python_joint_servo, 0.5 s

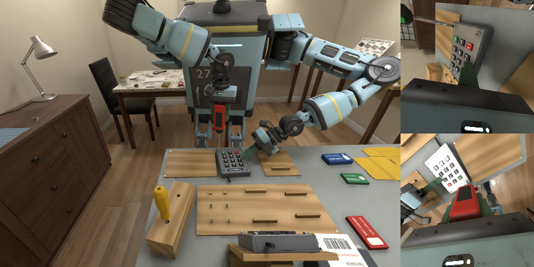R joints 130 3 -111 124 100 -62 -60, 262 19 182, -1 0 -100, -11 -99 0, 42. L joints 87 62 -121 128 32 -10 108, 306 125 35, 19 -76 -63, -14 61 -78, 0. Torso joints 475. Base. Camera 901 62 510, -83 -16 -53, -17 98 -3
right.servo_j([2.270, 0.060, -1.932, 2.165, 1.749, -1.075, -1.049])
right.gripper.move(0.042)
left.servo_j([1.518, 1.079, -2.107, 2.227, 0.551, -0.178, 1.886])
left.gripper.move(0.000)
torso.move(0.475)
base.move(0.000, 0.000, 0.000)

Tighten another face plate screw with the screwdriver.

right.servo_j([2.273, 0.063, -1.928, 2.165, 1.752, -1.079, -1.055])
right.gripper.move(0.032)
left.servo_j([1.511, 1.071, -2.106, 2.218, 0.550, -0.190, 1.888])
